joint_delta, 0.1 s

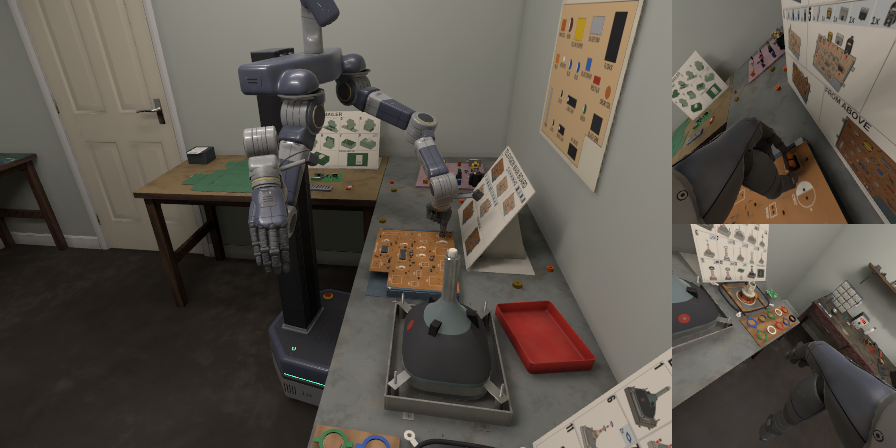R joints 96 37 -18 112 23 -109 -2, 201 -601 1009, 0 0 -100, 50 -86 0, 96, tips 15 -12 123, 21 106 124, 4 106 125, -13 107 122, -28 104 102. L joints -20 67 -92 38 66 -107 163, 459 -11 793, -1 2 -100, 19 -98 -2, 17, tips 15 -24 124, 16 -69 125, 7 -43 71, -10 -41 61, -22 -40 56. Torso joints 587. Base. Camera 600 -1223 1443, -35 82 -46, 93 37 -6

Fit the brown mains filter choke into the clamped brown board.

L516515509533501475509499t499500500i500500500m500499503r500502503l500500502 B500500500
